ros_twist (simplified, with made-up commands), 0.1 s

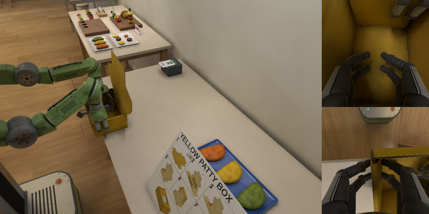R 494 -110 849, 1 7 -100, 2 100 7, 18, tips 18 -15 143, 18 19 146, -18 20 145, -18 -14 144. L 550 33 828, 2 -56 -83, -100 -4 0, 23, tips 18 20 146, 18 -19 147, -18 -19 146, -18 21 147. Base. Camera 428 -913 1618, 33 69 -65, 90 -44 0

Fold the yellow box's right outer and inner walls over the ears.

right_twist: {linear: {x: 0.000, y: 0.000, z: 0.000}, angular: {x: 0.04, y: -0.01, z: -0.01}}
right_gripper: {position: 0.003}
right_thumb: {thumb_x: 0.000, thumb_y: 0.012, thumb_z: -0.005}
right_index: {index_x: 0.000, index_y: -0.011, index_z: -0.010}
right_middle: {middle_x: 0.000, middle_y: -0.011, middle_z: -0.010}
right_ring: {ring_x: 0.000, ring_y: 0.016, ring_z: -0.006}
left_twist: {linear: {x: 0.000, y: 0.000, z: 0.000}, angular: {x: 0.00, y: 0.00, z: 0.00}}
left_gripper: {position: 0.023}
left_thumb: {thumb_x: 0.000, thumb_y: 0.000, thumb_z: 0.000}
left_index: {index_x: 0.000, index_y: 0.000, index_z: 0.000}
left_middle: {middle_x: 0.000, middle_y: 0.000, middle_z: 0.000}
left_ring: {ring_x: 0.000, ring_y: 0.000, ring_z: 0.000}
cmd_vel: {linear: {x: 0.000, y: 0.000}, angular: {z: 0.00}}
